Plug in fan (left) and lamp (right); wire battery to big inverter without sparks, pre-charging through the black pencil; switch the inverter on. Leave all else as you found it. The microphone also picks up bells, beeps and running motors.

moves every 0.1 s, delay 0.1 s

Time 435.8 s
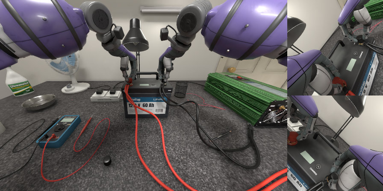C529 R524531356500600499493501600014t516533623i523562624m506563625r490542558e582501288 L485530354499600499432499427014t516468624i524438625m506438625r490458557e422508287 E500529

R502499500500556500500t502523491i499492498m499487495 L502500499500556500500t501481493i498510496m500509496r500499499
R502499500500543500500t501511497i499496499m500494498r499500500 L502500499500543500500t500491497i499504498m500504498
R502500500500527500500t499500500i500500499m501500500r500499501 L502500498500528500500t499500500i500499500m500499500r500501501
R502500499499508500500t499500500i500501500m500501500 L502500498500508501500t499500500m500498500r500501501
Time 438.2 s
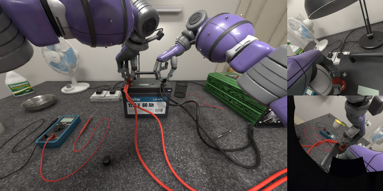C529 R524531355499600499400499496014t516534623i523562624m505563624r490541559e567511296 L485530354500600500570500429014t515467623i523438625m505438625r490460563e446491286 E500529

R499499500501512499500 L500500499500512500500r500499497
R499499500500524499500r500501499e533503490 L500500500499524500500t502481493i498512496m499511495r500499497
R499499500500538499500 L501500500499537500500t502479492i498513496m499512495
R499499500500547500500t501526489i499490497m500487495 L501500499500547500500t502476491i498514495m499513495r500499498
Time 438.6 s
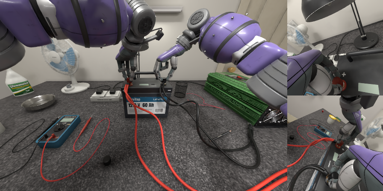C529 R524531356500600499401501514014t516534623i523562624m506563624r490542557e574512295 L485530354500600500557500418015t516468624i524438625m506438625r490459559e441492286 E500529

R499500501500553500500t500521492i499493498m500489496r500501499e532490481 L500500499500553499500t502477491r500499498e457515494
R500500501500556500500 L501500499500556499500t502475490m500513494
R500500501500557500500t502525489i498492497m500488495 L501500499500556500500t501477491r500499499
R501500501500557500500t503529487i498490497m500486494 L501500500500556500500
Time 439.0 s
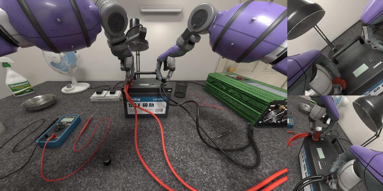C529 R524531355501600499436502577014t514534624i524562624m506564625r490543556e588508288 L485530354499600500486500401014t516468624i525439625m506438625r490458556e424498284 E500529

R501500501499557500500t504531486i498489496m499485493e478474500 L501500500499557500500t501479492i497513496m500512495e499523510
R502500502499558499500t504530486 L501500499499558500500
R503500501499556499500 L502500499500556500500t501479492i497512496m499511495
R503499501500551499500t502521492i499493498m500490496 L502500499500550500500t500486496i498508497m500507497
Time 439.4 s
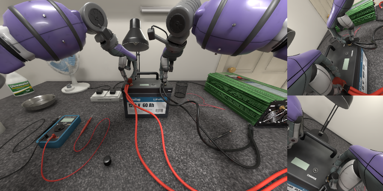C529 R523531356500600498513502599014t514534623i524562624m506564625r490543556e580499287 L485530354499600501418500443014t515468624i524439625m506438625r490457556e423509287 E500529

R503499500500535499500t500505499i500498500m501498500e469492505 L502500499500534500500t500497499i500502499m500502499
R503499500500517500500t500499500i500501500m500501500 L502500499500517500500t500501500i501499500m501499500
R503500499499499500500i500502500m500502500 L501500499499499501500i501498500m500498500
R502500499499483500500t500500499i500503500m500503500 L501500499499482501500t500500499i500497500m500497500
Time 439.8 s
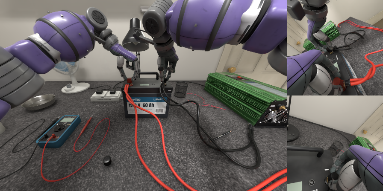C529 R524530356499600499561502579017t514531624i524562624m506564625r490543556e567495289 L485530354501600501400501491017t516471624i524438625m506439625r490457556e435511293 E500529

R501500499500463501500m500502500 L500500499500463501500t500500499i500497500m500497500e463495487
R501500500500449501500m500499500 L500500499500450501500t501500499m500497500
R501500499500443501500i500499500m500499500e541519491 L501500499500444500500
R501501500500443501500t499501500i499498500 L501500500500444499500i500498500r500501502e488477485
